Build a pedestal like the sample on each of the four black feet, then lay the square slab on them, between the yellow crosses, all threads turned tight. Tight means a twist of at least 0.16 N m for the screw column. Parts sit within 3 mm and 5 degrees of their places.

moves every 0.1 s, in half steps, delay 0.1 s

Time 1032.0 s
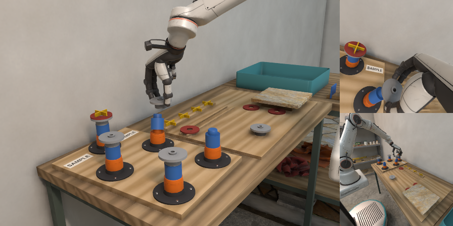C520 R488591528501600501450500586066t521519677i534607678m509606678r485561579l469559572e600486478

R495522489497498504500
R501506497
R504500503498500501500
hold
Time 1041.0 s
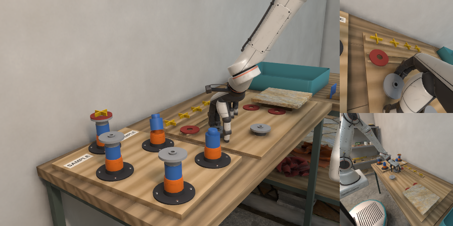C520 R545628542500600500478500597094t521508677i533623678m509623678r486557589l469556580e612480484

Rr500500503l501500502
Rr500500503l501500502
Rr500500503l500500502
Rr500500502l500500502
hold
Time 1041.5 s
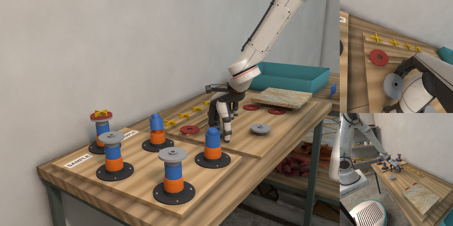C520 R545628542500600500478500597095t521508677i533624678m509625678r486557593l469556584e612480484

Rl501499502
hold
Ri500499500m500498500
R499494503t500503500i500496500m500495500
R496490504
R492488506t500503500i500496500m500495500
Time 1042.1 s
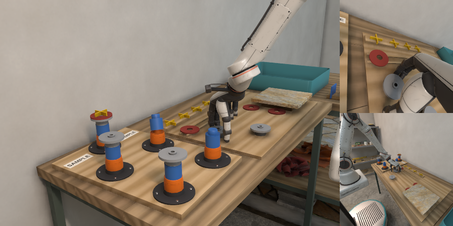C520 R544627543500600500478500597089t521510677i533621678m509621678r486557594l470555585e612480484

R494488505t500503500i500496500m500495500
R496492504t500503500i500495500m500495500
Rt500503500i500495500m500495500
R502498499t500503500i500495500m500494500
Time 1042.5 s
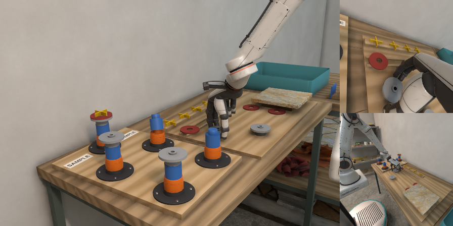C520 R543626544500600500478500597081t522513677i533616678m509615678r486557594l470555585e613480484

Rt500503500i500495500m500494500
Rt500504500i500495500m500494500
Rt500504500i500495500m500499500
Rt500504500i500495500
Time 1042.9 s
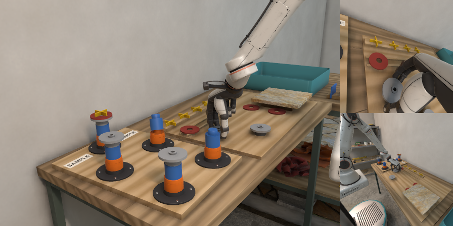C520 R543626544500600500478500597071t522517677i533610678m509609678r486557594l470555585e613480484

Rt500504500i500495500
Rt500499500i500495500
Rt500502499i500499499m500498499
Rt500506499i500498499m500496499r500500498l500501498
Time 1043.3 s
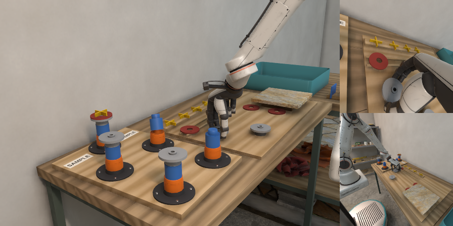C520 R543626544500600500478500597069t521517677i534606678m509610678r486557594l470555585e613480484

Rt501510499i500498499m500495499r500500496l501501496
Ri500497500r500500496
Ri500495500m500496499r500500496l501501496
R502496499t500508500r500500496l501501496
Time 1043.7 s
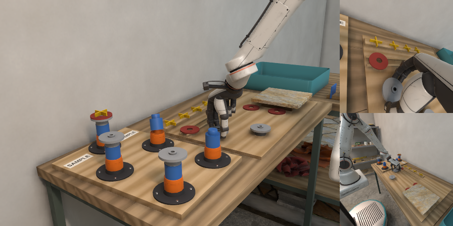C520 R543626544500600500478500597066t522520676i534607678m509608678r486557589l470556580e613480484

R502476499r500501496
R502454499r500501496l500501497
R497438486501498502500r500501496l500501497
R496434469500496500500
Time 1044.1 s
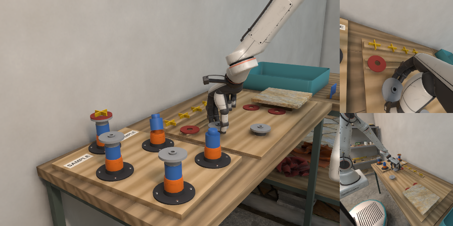C520 R542617542499600500477500597066t521520677i534606678m509608678r486558584l470558576e619477481

R490434449502492499500t501508499r500501496l500501497
R485438434500486500500
R484444423499484498500
R484448419497484499500r499502498l500501499
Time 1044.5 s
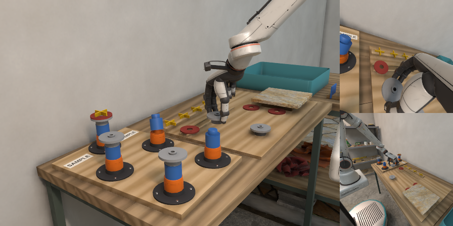C520 R539604529500600501469498595066t522520677i534606678m509608678r486559581l469559573e629473473

R483454417497484499500
R483454417497482499500
R482458418497482499500
R481464416497484499500
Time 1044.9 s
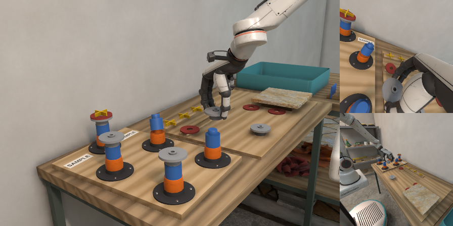C520 R535594511500600502457498590066t522520677i534606678m509608678r485560580l469560572e638471469

R482478418497486499500
R484494423497488499500
R488514444497490499500
R494528470
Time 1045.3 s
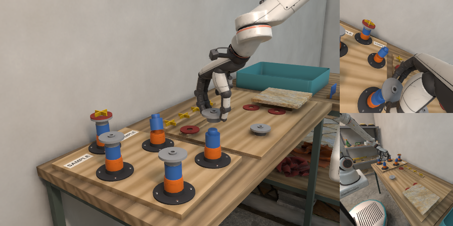C520 R531592495500600502450499586066t522520677i534606678m509608678r485560580l469560572e639471467

R499524489
hold
R501498502
hold
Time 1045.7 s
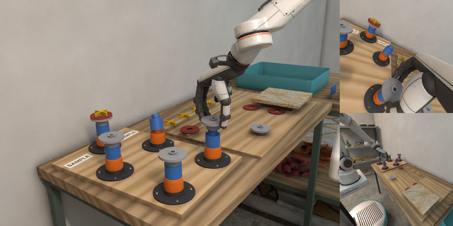C520 R531596494500600501449499586066t522520677i534606678m509608678r485560580l469560572e637471467

hold
hold
R501500502
R501502506
R502504508
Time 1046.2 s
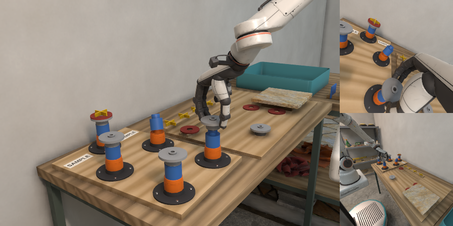C520 R531596494500600501449500586066t522520677i534606678m509608678r485560580l469560572e636471467

R503506505
R501508502
R503508501
R503508501
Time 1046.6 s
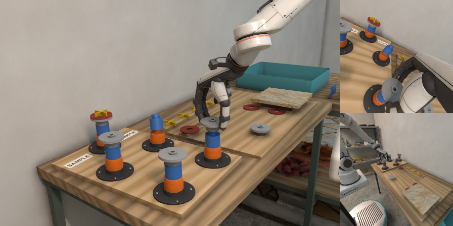C520 R531598495500600500449500586066t522520677i534606678m509608678r485560580l469560572e635472467

R503508501
R501508502
R501508502
R503508501
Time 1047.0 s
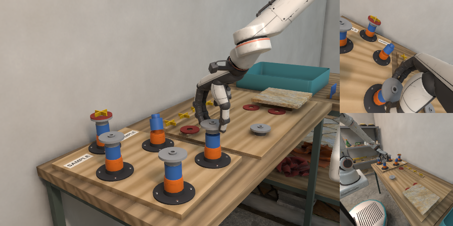C520 R531600495500600501449500586066t522520677i534606678m509608678r485560580l469560572e633472467

R502508499
R502506499
hold
hold
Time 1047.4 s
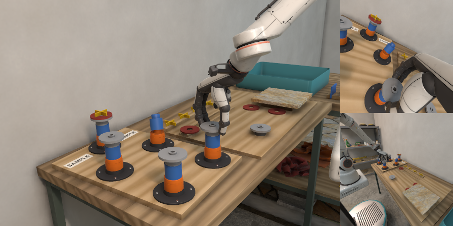C520 R531601495500600500449500586066t522520676i534606678m509608678r485560580l469560572e633472467

R503500501500502500500t501505500i499497500m500498500
Rt500501500i500499500m500499500
R503498501t500499500i500501500m500501500
R503494501t500499500i500502500m500502500
R503474501498498501500t500498500i500502500m500503500
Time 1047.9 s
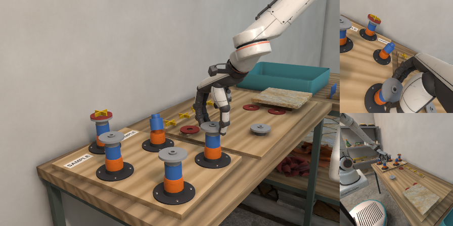C520 R531601495500600501450500586068t522518677i534607678m509609678r485560580l469560572e633472467

R498454505t500497500i500503500m500503500
R481450520494500501500t500493500i500510500m500508500r500499502l501498503
R460458536488500499500t500493500i500512500m500509500r500499505l500498504
R442472553487500495500t500497500r501496507l501497508
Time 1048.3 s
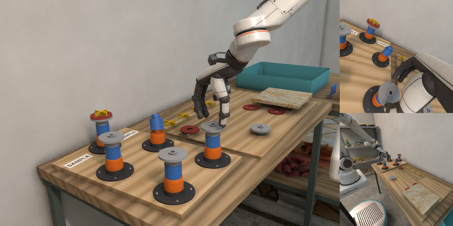C520 R528593497500600497449502586080t522514677i534614678m509615678r486560581l469559574e635472468

R433484562487500497500r500498508l501499504
R427492565487500500500i500501500r500500506
R425494566487500500500r500501505l500500502
R428496567488500499500r500500503
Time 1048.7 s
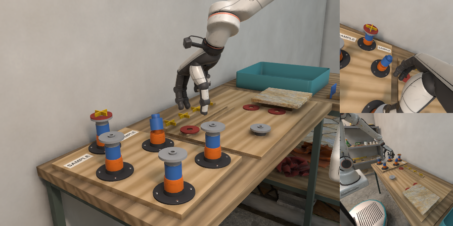C520 R513590510503599486449514585087t521512677i534621678m509620678r486557590l469557579e620476474

R428500567488500499500r500500503l500500502
R429504564487500500500r500500502l501500502
R429508564487500502500l501500502
R434514561489502501500
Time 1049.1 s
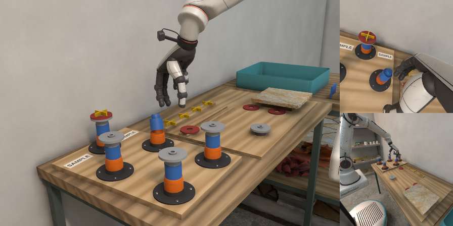C520 R499590522505597477449523583087t521512677i534621678m509620678r486558593l469557582e608482481

R443520552489502501500l500499502
R461526535
R478528520l501499501
R492516506
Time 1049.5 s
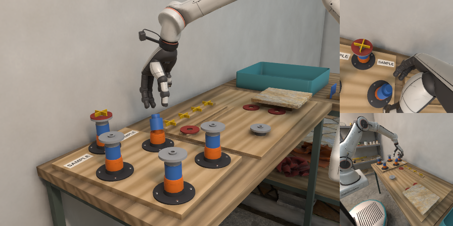C520 R486595533506595469450530581087t522512677i534621678m509620678r486557594l469556584e594494490

R499504503
hold
R502500499500500500500
R502500499
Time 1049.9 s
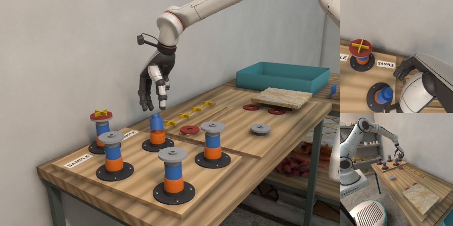C520 R485597534505595469450529581087t521512677i534621678m509620678r486557594l470555584e593494490

hold
R504500498t500503500i500498500m500497500
R502512490501500497500t500505500i500496500m500495500
R502528481499498494500t500505500m500495500
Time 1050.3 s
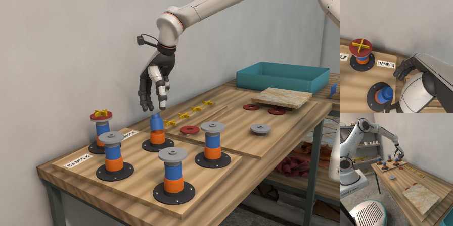C520 R485598533506595469450530581083t522514677i534619678m509618678r486557594l470555584e593495490

R503542479t500505500i500496500m500495500
R505546482499500498500t500504500i500495500m500495500
R506538486t500504500i500495500m500495500
R506530490t500504500i500495500m500495500
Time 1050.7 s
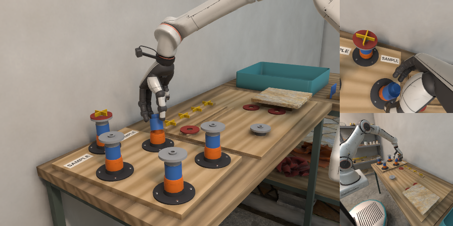C520 R486608529509595469450532581071t522520677i534613678m509611678r486557594l470555584e590497489

R504516496t500504500i500494500m500495500
R504508498t499504500i500494500m500495500
Rt499504500i500494500m500495500
Rt500504500i500494500m500495500
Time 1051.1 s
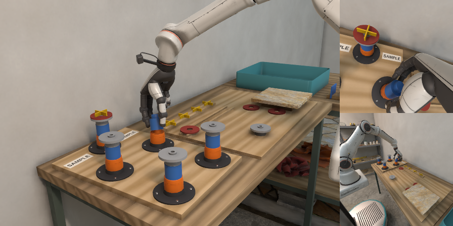C520 R486611528509595469450531581060t521524677i534606678m509605678r486557594l470555584e589497489

Rt500504500i500494500m500495500
Rt500504500i500494500m500495500
R502498499t500504500i500494500m500495500
Rt500504500i500494500m500495500
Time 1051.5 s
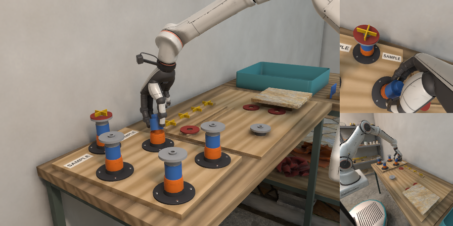C520 R486610528509595469450531581048t521529677i534599678m509599678r486557594l470555584e590497489

Rt500505500i500494500m500495500
Rt500505500i500493500m500495500
Rt500505500i500493500m500501500
Rt500503499i499498499m500499499
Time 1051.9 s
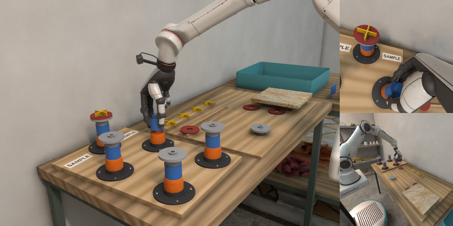C520 R486610528509595469450531581040t521532677i534593679m509595678r486557594l470555584e589497489

Rt500507498i499497498m500497498r500500497l500500498
Rt501508498i499496498m500496499r500500496l501500496
Rr500500496
R504492500503500501500t501508499i499494499m500496499r500500496l501501496
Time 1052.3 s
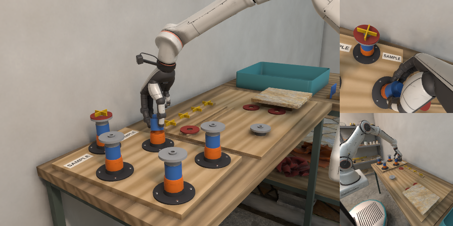C520 R486611528509595469450531581039t521534676i534594678m509595678r486557590l470556581e589497489

R504488498505500502500r500500496l501501496
R504484496510500502500r500500496
R505484493515500504500r499501496l500501497
R505484488521500507500r499501496l500501497
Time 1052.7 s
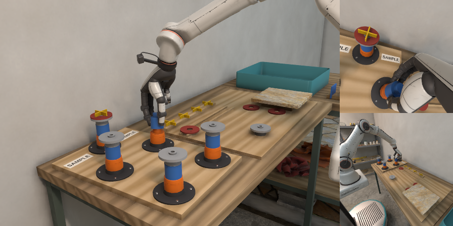C520 R486608527507597476450524583039t521534676i534593678m509595678r486557585l470557577e592494487

R507484488526500507500t501510498m500496499r499501496l500501497
R505490488526500507500t501511498i499493498m500495499r500501496l500501497
R504494489523500506500
R504498489518500505500r500502498l500501498
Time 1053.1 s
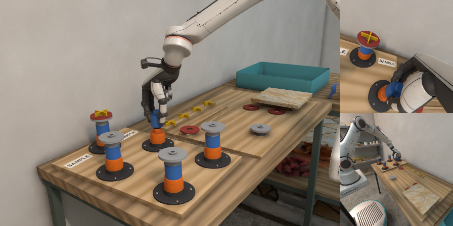C520 R486606526501600494449506586038t521534676i534593678m509594678r486558581l469558573e595490481

R503498492513500503500l500501499
R504498498505500502500
R503498501r499502499
hold
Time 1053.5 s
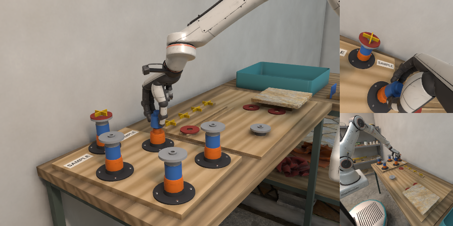C520 R486606525500600500449500586038t521534676i534593678m509594678r486560579l469559572e595490479

hold
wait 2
R500502504499500494500
R495504507496500488500
R493506508496500488500
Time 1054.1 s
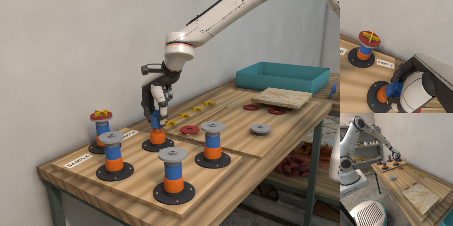C520 R486607526504600499449503586038t521534676i534593678m509594678r485561579l469559572e593492480

R497506504498500492500
R503506501
R503506501
R503508501
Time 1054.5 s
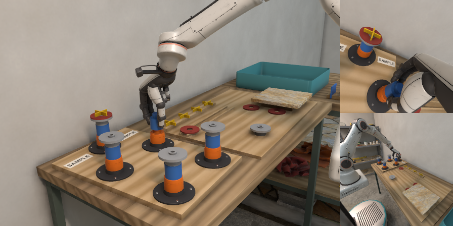C520 R486609526508600498449506586038t521534676i534593678m509594678r485561579l469559572e591494480

R503508501
R503508501
R503506501
R503506501
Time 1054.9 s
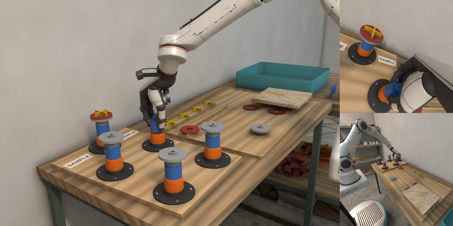C520 R486611526508600498449506586038t521533676i534593678m509594678r485561579l469559572e590494480

R503508501
R503508501
hold
R503498501
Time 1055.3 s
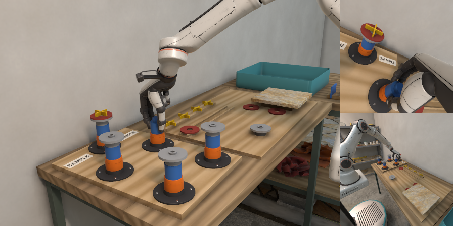C520 R485612526508600498449506586038t521534676i534593678m509594678r485561579l469559572e590495481

hold
R503498501
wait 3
Rt501507499i499496499m500497499
R503498501500502500500t500502500i500499500m500499500
R503496501t500499500i500501500m500501500
R503490501499500503500t500499500i500502500m500502500
R504458500503498510500t500498500i500502500m500502500
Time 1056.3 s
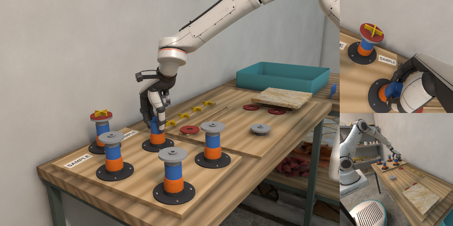C520 R486612526508600498450506586041t521532677i534594678m509595678r485561579l469559572e590494481

R512428501503500516500t500498500i500503500m500503500
R533426504504506512500t500494500i500509500m500508500r500499502l500499502
R556450510502512504500t500489500i500514500m500513500r501495505l501496504
R575472516500522500500t500485500i500518500m500517500r500497508l500498506
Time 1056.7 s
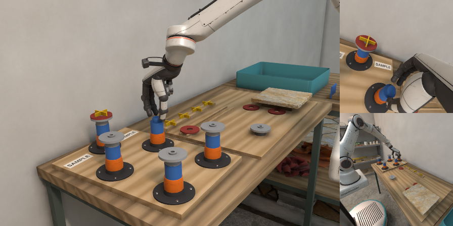C520 R490599527499600500452499588051t521528677i534600678m509601678r486560580l468559573e601485478

R589488518499532498500t500483500i500518500m500518500r500499505l502497506
R596500517499536498500t500485500i500516500m500516500r500500504l501499508
R597506519499536498500t500492500r500500503
R597508521498536496500t500498500r500500503l500501504
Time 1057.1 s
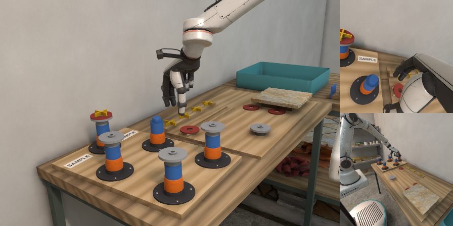C520 R508597530498600500473499596092t521509677i534622678m509622678r486557588l470555582e611480477

R597510519498536496500m500501500r500500503l501500502
R594510518498534496500r500500503
R596510517500534496500r500500503
R596510517501536497500r500500503
